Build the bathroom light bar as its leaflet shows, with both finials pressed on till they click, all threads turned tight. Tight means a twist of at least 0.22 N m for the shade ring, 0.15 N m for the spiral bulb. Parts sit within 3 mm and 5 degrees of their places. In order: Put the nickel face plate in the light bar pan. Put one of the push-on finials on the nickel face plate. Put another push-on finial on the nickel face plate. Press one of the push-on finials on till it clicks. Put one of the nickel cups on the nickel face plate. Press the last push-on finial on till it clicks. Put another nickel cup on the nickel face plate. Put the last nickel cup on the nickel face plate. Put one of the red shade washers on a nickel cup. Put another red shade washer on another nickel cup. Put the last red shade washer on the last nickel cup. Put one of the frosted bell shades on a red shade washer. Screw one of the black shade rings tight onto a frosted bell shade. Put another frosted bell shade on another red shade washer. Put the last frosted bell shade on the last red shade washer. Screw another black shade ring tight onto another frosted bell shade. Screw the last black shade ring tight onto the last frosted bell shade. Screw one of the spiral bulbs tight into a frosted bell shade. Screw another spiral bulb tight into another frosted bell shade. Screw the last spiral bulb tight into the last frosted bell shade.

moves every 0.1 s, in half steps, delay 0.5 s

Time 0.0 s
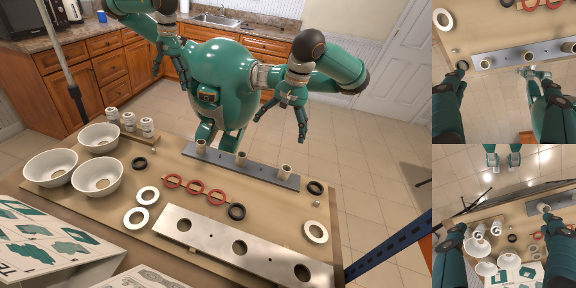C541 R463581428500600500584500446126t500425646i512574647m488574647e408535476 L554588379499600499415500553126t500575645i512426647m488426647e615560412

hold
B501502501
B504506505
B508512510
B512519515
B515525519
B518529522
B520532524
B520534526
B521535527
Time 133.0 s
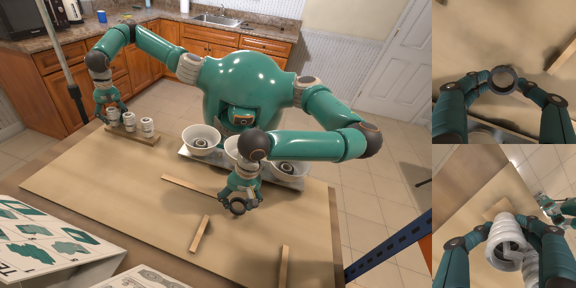C541 R404629426500600500582500557034t500475645i512526646m488526646e410563500 L528628336500600500402500479045t500531645i512469646m488468647e599575354

L510480569500408500500
L510494569500408500500
L510500569500408500500
L510500569497410499500
L509502567497410499500
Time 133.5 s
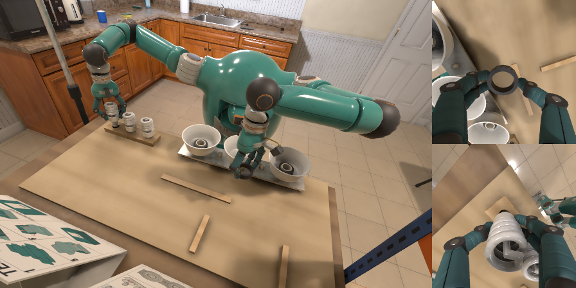C541 R404623426500600500582500557033t500475645i512525646m488526646e410563501 L530606353500600500439500421045t500531645i512469646m488468647e602560357

L508504566500412500500
L509514560501420502500e500470514
L507542538500448500500
L503564517500478500500
L500562504
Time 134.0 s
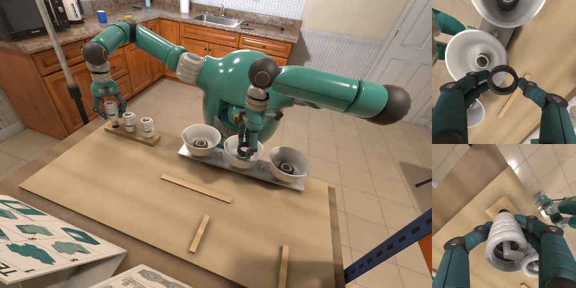C541 R404622426500600500582500557033t500475645i512525646m488525646e410562500 L532603372500600499519499402045t500531645i512469646m488468647e605552360

L500544500
L500522500
L500508500
hold
hold
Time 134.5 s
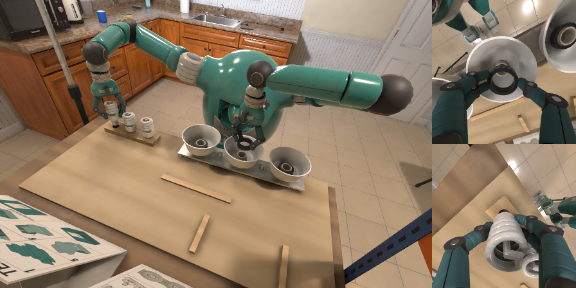C541 R404622427500600500582500557033t500475645i512525646m488525646e410563500 L534611385500600500569499427045t500531645i512469646m488468647e604549361

L500498500500498500500
hold
hold
hold
L500510500
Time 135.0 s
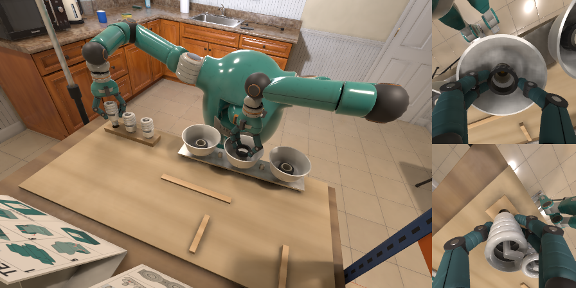C541 R404622426500600500582500557033t500475645i512525646m488525646e410563500 L534618385500600500569500428045t500531645i512469646m488468647e603552360

L499518503
L499520503
L500518500
L500518500
L500516500
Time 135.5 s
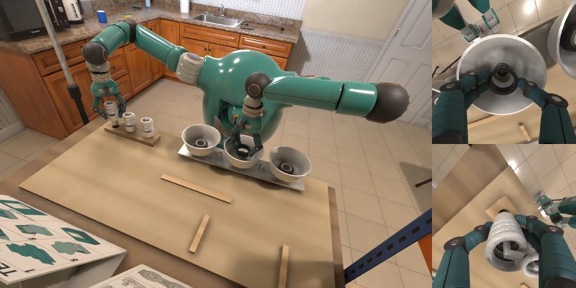C541 R404622426500600500582500557033t500475645i512525646m488525646e410563500 L534618385500600500570500428045t500531645i512469646m488468647e603552360

L500510500
hold
hold
L500502500500526500500t500481495i500513498m500514497
L500502500500554500500t500484496i500511498m500512498
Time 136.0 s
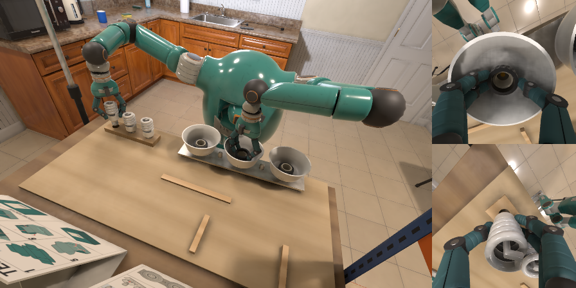C541 R404622426500600500582500557033t500475645i512525646m488525646e410563500 L534623385500600500570500428045t500531645i512469646m488468647e602554359

L499502498502582499500t500485496i500510498m500511498
L497502499502606499500t500486496i500509498m500510498e494516494
L498502501502616499500t500487497i500509499
L498502501502618499500
L498502501502618499500t500486497e496520493
